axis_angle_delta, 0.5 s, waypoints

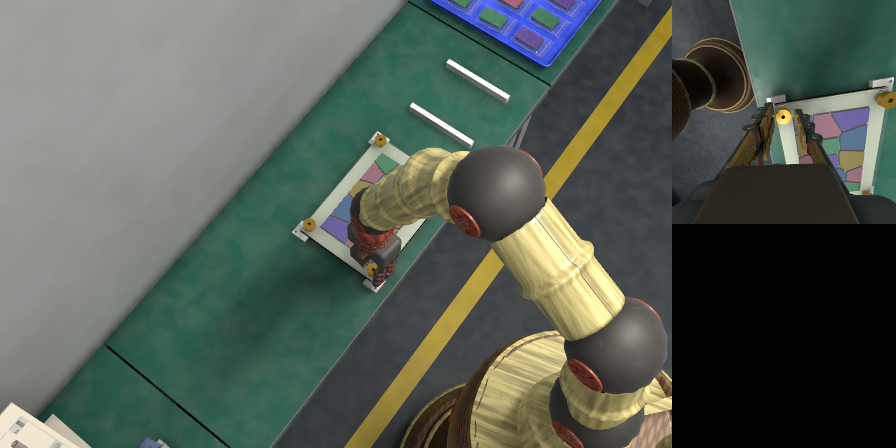R 442 -183 49, -1 0 -100, 93 -36 -1, 33. Base. Camera 261 308 1520, 18 -34 -92, -92 -40 -3

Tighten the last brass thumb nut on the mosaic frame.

position: 0.1 0.0 0.0; rotation: 0.00 0.00 1.00 61.8
base: 0.0 0.1 0.0
